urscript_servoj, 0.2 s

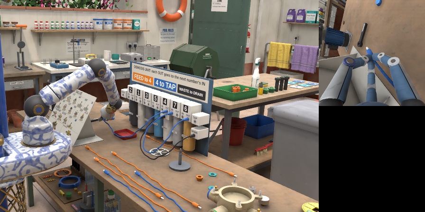R joints 11 55 29 97 -119 -34 -130, 568 289 81, 11 80 -59, -8 -59 -81, 2, tips 0 -7 145, 9 4 147, -10 4 147. Torso joints 517. Base. Camera -475 -1553 741, 61 75 -26, 78 -62 4
servoj([0.1843, 0.9576, 0.5038, 1.6908, -2.0848, -0.5857, -2.2721])
rq_move(251)
set_thumb([0.000, -0.007, 0.145])
set_index([0.009, 0.004, 0.147])
set_middle([-0.010, 0.004, 0.147])
set_torso([0.517])
set_base([0.000, 0.000, 0.0000])

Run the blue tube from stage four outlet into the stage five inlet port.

servoj([0.1868, 0.9117, 0.5076, 1.6869, -2.1211, -0.6109, -2.2032])
rq_move(255)
set_thumb([0.000, -0.005, 0.144])
set_index([0.002, 0.002, 0.143])
set_middle([-0.002, 0.001, 0.143])
set_torso([0.516])
